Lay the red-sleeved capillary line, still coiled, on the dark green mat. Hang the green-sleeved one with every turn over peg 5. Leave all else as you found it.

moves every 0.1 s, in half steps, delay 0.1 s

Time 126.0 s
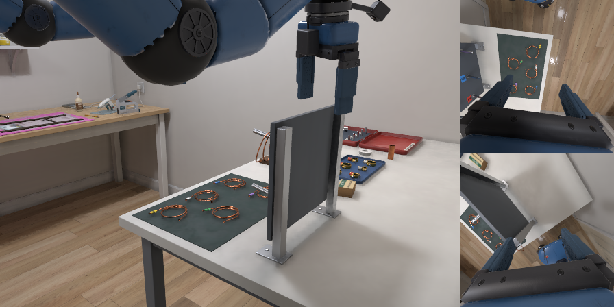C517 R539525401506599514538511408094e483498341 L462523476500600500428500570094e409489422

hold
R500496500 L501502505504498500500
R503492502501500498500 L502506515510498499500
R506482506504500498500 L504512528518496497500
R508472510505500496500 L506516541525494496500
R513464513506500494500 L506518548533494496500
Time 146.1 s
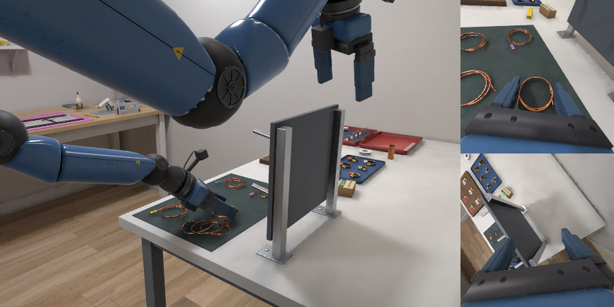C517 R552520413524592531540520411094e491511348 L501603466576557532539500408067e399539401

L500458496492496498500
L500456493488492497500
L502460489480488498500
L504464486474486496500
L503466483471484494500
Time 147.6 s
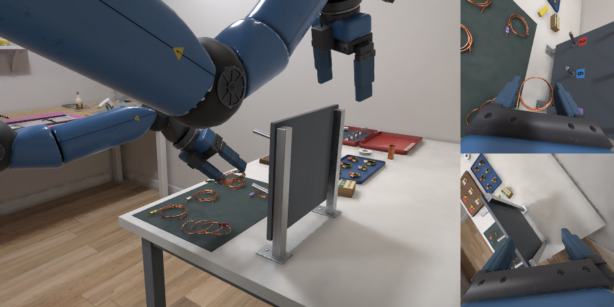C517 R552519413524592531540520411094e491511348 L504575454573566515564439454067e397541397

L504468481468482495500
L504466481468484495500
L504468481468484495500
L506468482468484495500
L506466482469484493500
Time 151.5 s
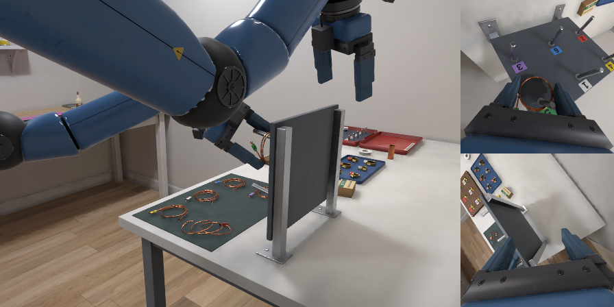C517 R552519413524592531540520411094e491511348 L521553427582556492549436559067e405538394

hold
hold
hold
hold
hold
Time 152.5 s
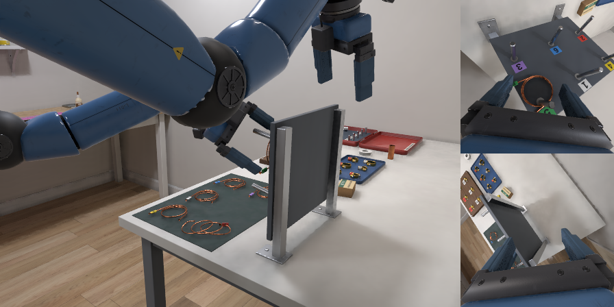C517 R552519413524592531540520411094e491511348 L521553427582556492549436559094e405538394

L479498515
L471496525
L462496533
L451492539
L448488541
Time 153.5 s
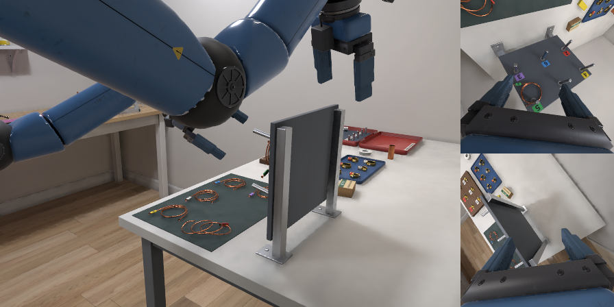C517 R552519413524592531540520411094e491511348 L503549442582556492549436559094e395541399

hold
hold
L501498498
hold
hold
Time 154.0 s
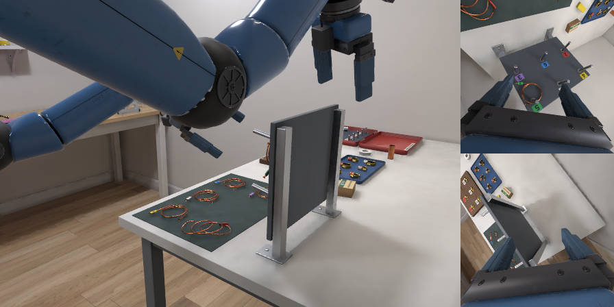C517 R552519413524592531540520411094e491511348 L502549443582556492549436559094e395542399

hold
hold
hold
hold
hold
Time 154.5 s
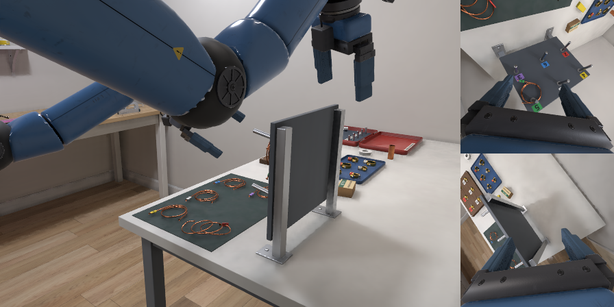C517 R552519413524592531540520411094e491511348 L502549443582556492549436559094e395542399

hold
hold
hold
hold
hold
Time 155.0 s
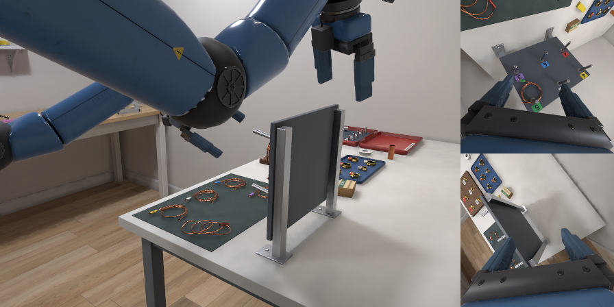C517 R552519413524592531540520411094e491511348 L502549443582556492549436559094e395542399

hold
hold
hold
hold
hold
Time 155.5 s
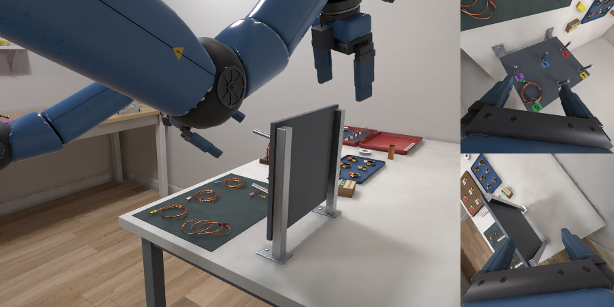C517 R552519413524592531540520411094e491511348 L502549443582556492549436559094e395542399

done
